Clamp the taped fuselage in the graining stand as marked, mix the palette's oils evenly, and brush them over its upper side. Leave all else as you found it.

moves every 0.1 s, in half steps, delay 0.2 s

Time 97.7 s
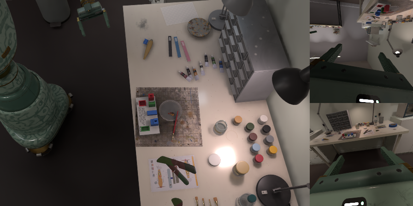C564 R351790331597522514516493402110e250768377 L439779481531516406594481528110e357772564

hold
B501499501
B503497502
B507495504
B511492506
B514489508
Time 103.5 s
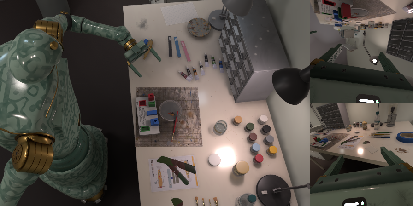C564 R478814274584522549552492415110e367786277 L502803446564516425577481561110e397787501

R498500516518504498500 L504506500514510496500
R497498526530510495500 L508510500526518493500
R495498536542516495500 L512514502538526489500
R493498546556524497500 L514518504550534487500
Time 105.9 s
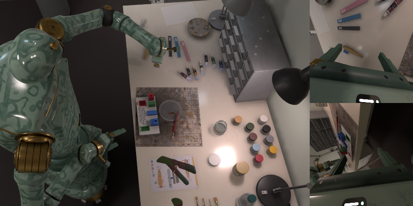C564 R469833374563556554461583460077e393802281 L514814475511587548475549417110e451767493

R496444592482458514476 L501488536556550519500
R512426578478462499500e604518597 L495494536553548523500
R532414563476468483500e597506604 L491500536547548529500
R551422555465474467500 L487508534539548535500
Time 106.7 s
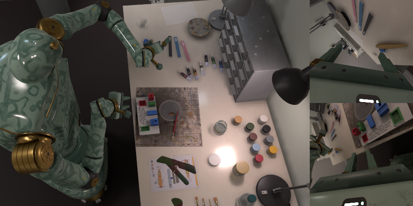C564 R479809407547574548495556417029e438809318 L512813491537552577417556503110e445766499

R545524535445502449500 L463514533495530558500
R531534527453502457500 L463512527493522552500
R521536522465502467500 L468506521493516542500
R512532512480502480500 L478502513495510528500
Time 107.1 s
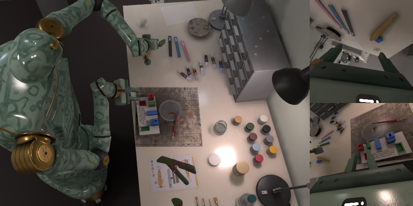C564 R491812415573566519511516402029e448802336 L504817498531567568405518526110e438758507

R504522506488502490500 L486500508496506518500
R500512502
hold
L498500500
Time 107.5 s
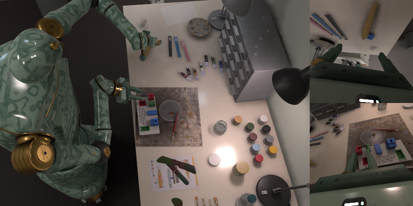C564 R493818418581557508510500401029e450799342 L500818501522574563405501532110e435755510

hold
hold
hold
R510510504
R522520509
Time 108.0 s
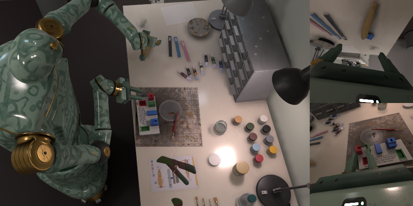C564 R493818418581558508510500401029e449799342 L500818501522574564405501532110e435755510

R528526511500498498500
R530530511
R530532509
R530530511
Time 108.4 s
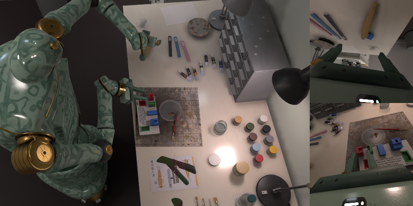C564 R498823420582557509511500401029e452797343 L500818501522574564405501532110e435755510

R526526511
R522522507
R512512504
hold
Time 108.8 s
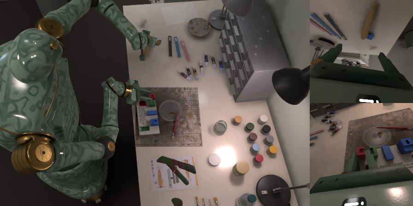C564 R504829422582557509511500401029e455794345 L500818501522574564405501532110e435755510

hold
R498498500500498500471
hold
hold
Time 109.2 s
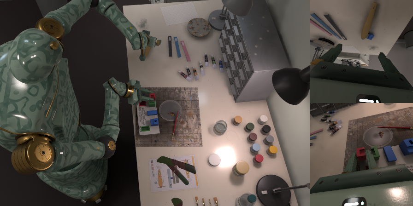C564 R505830423582557509511500401029e455794346 L500818501522574564405501532110e435755510

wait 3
R488486494
R476476489
R461482479
R453494469
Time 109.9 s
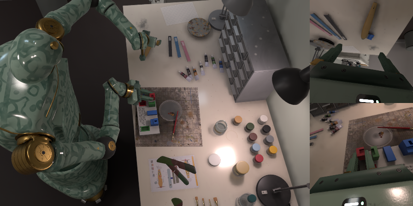C564 R504829422582557510512500401021e455794345 L500818501522574564405501532110e435755510

R463506473
R478514485
R490512494
hold
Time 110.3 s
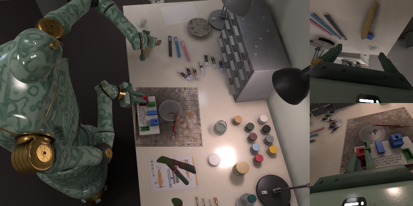C564 R496827417582557510512500401021e451799339 L500818501522574564405501532110e435755510

hold
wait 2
R500500500
R502502500
R502504500500502502500
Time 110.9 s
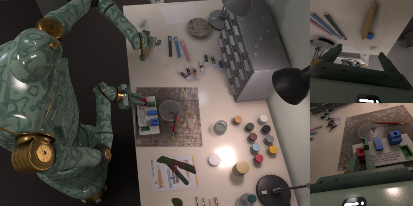C564 R495829416582557510512500401021e451800339 L500818501522574564405501532110e435755510

R500504500
R498504500500500500500
R498508500
R500512498
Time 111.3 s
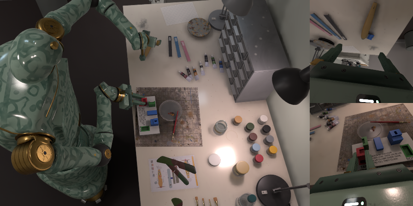C564 R495830416581558509511500401021e451800339 L500818501522574564405501532110e435755510

R500518498
R500524498 L502500500
R500528498 L502500500500500502500
R500532498
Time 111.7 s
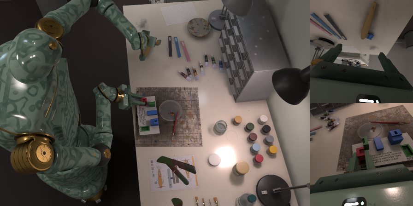C564 R495830416583555509511500401021e450799339 L500818501522574564405501532110e435755510

R500534498
hold
hold
R502518498e510496496
R502502498
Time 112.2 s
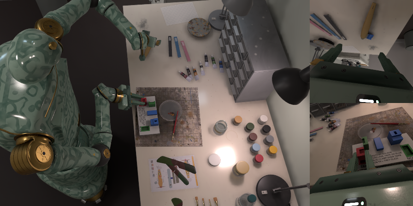C564 R495830416584553509511500401021e450800339 L500817501521574564405500532110e435755510

R502500498
hold
hold
hold
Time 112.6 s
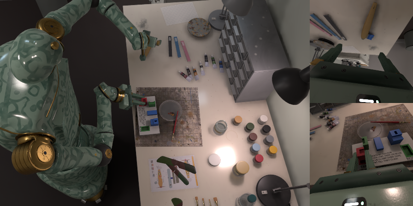C564 R495830416581557509511500401021e451799339 L500818501521574564405500532110e435755510

R496496498
R492492498
R488494498500500502500
R488498498
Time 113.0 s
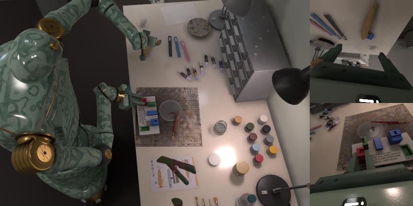C564 R495830416581558509511500401021e451799339 L500818501521574564405500532110e435755510

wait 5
R498500500
hold
R498502500
R498506500
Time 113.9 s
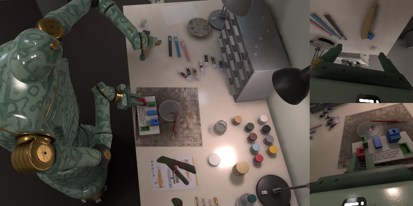C564 R493829416581558509511500401021e450800339 L500818501521574564405500532110e435755510

R500508500
R500508500
R498510500
R498512500
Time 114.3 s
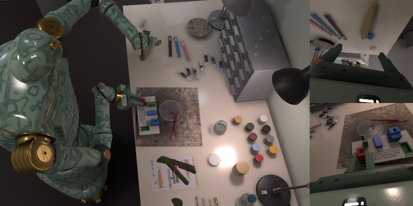C564 R493831416581558509511500401021e450800339 L500818501521574564405500532110e435755510

R498514500
R498516500
R500520500
R500522500500498504500
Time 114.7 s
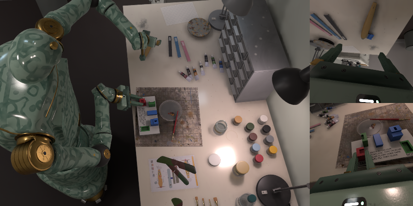C564 R493832416582557509511500401021e450800339 L500817501521574564405500532110e435755510

hold
hold
R500528500
R500532500
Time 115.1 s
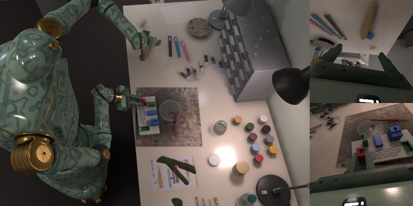C564 R493832416583555509511500401021e450800339 L500818501521574564405500532110e435755510

hold
hold
R500534500
R500536500
R500536500
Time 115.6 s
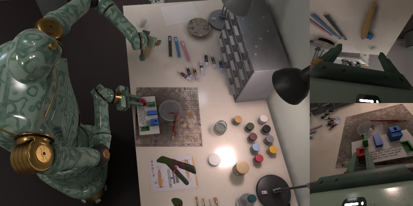C564 R493832416584554509511500401021e450800339 L500817501521574564405500532110e435755510

hold
hold
R498518500
R500504500500500508510
R498500500
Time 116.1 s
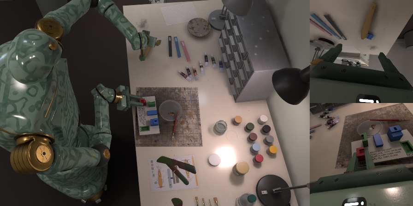C564 R493832416583555509511500401021e450800339 L500817500521574564405500532110e435755510

hold
hold
R500496498
R500482500
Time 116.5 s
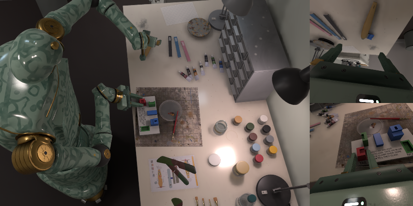C564 R493832416581558509511500401031e450800339 L500818501521574564405500532110e435755510

R502466498500500500495
R514460492
R528462485500500498500
R534480483
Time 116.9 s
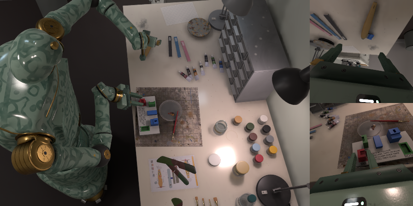C564 R493828416581558509511500401026e450800339 L500818501521574564405500532110e435755510

R530500483
R518506490
hold
hold
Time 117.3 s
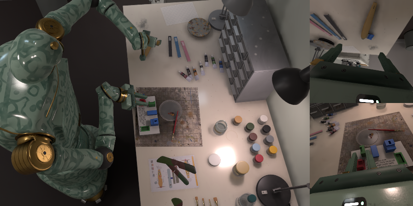C564 R499824413581557509511500401026e453799336 L500818501521574564405500532110e435755510

hold
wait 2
R506506502
R514514502
R520518502e516488502
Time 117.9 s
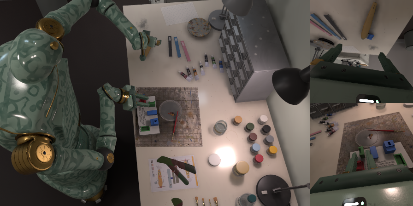C564 R500825412581557509511500401026e454798335 L500818501521574564405500532110e435755510

R522520501
R518518502
R514514502
R508508502
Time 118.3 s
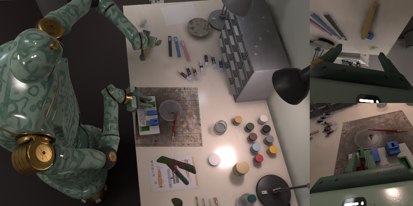C564 R505829413582557509511500401026e457796336 L500818501521574564405500532110e435755510

R502502500
hold
R500500498500500500474
hold
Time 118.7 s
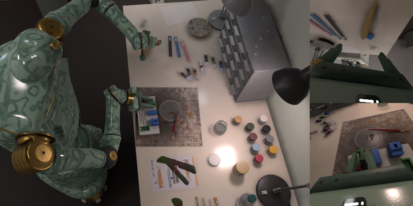C564 R506830413581557509511500401026e457795336 L500818501521574564405500532110e435755510

hold
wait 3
R486492498
R472482493
R458474483
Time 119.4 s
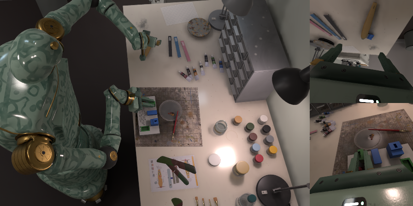C564 R507830413581557509511500401015e457796336 L500818501521574564405500532110e435755510

R451470471
R467478445
R488490420
R502500408e504500410
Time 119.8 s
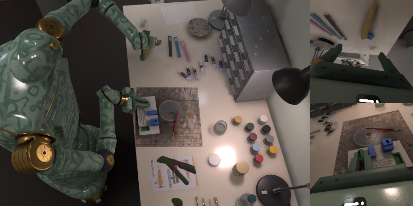C564 R498825409581557510512500401015e453799332 L500818501521574564405500532110e435755510

R508504408
R508510426
R507518446
R505522466
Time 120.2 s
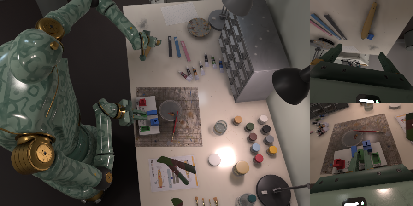C564 R497824391581557510512500401015e453800314 L500818501521574564405500532110e435755510

R504520482
R502512492
hold
hold
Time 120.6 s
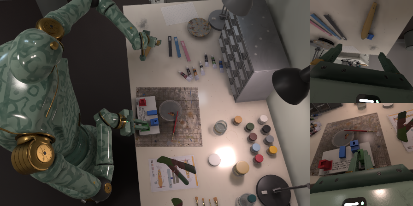C564 R498829383581557509511500401015e453799306 L500818501521574564405500532110e435755510

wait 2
R500500500
R500502500
R500504500
R500504500
R500506500
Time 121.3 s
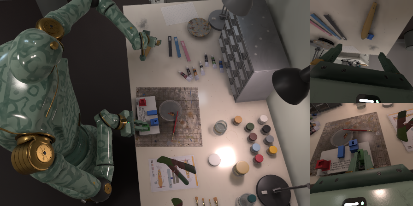C564 R499830383581557509511500401015e453799305 L500818501521574564405500532110e435755510

R500508500
R498512500
R500518500
R502516500
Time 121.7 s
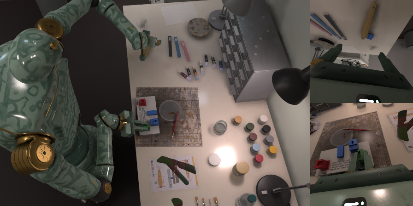C564 R499830383582557509511500401015e453799305 L500818501521574564405500532110e435755510

R500516498
R500520498
R500524498
hold
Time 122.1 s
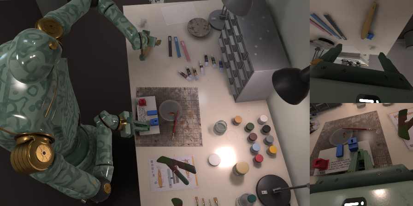C564 R499832383583556509511500401015e453799305 L500817501521574564405500532110e435755510

hold
R500528498
R500532498
R500534498
